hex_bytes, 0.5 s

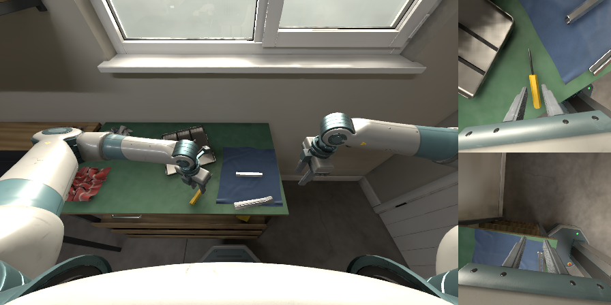R 287 547 301, 0 100 0, -1 0 -100, 46. L -137 642 294, 0 100 0, 88 0 -47, 38. Base. Head 0 52. Camera 689, 0 79 61, 100 0 0

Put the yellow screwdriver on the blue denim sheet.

800800800800800800A3B7CB7F09208007F3801B8F800800800800800
